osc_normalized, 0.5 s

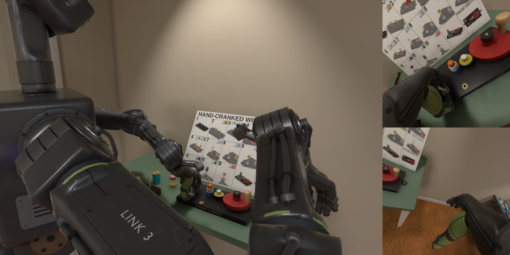R 433 -332 967, -1 0 -100, 100 1 -1, 96, tips 15 -12 123, 21 106 124, 4 106 125, -13 107 122, -28 104 102. L 429 68 814, 0 0 -100, -91 -41 0, 10, tips 18 -28 107, 18 -62 108, 6 -45 64, -10 -42 57, -22 -41 52. Base. Camera 17 -589 1264, 52 82 -24, 85 -53 -1

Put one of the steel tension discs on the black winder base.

[0.000, 0.000, 0.000, 0.000, 0.000, 0.000, -1.00, 0.000, 0.000, 0.000, 0.000, 0.000, 0.000, 0.000, 0.000, 0.000, 0.000, 0.000, 0.000, 0.000, 0.000, 0.000, 0.000, 0.000, 0.000, 0.000, 0.000, 0.000, 0.64, 0.000, 0.045, 0.015, -0.006, -0.069, 0.010, 0.000, 0.000, 0.006, 0.000, 0.000, 0.000, 0.000, 0.000, 0.000, 0.000, 0.000, 0.000]
